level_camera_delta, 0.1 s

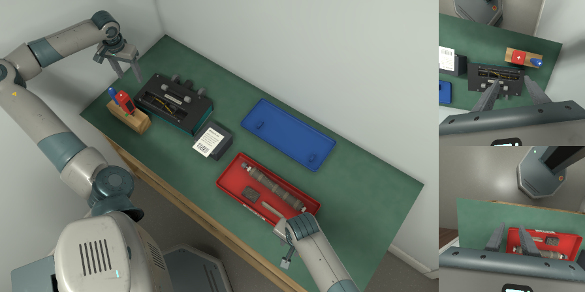R 148 1114 186, 0 100 0, -78 0 63, 40. L -411 1019 810, 0 100 1, -95 -1 30, 70. Base. Camera 1297, -6 89 44, 100 7 0

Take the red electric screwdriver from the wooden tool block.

R500500500 L458510458498537500500 B500500500
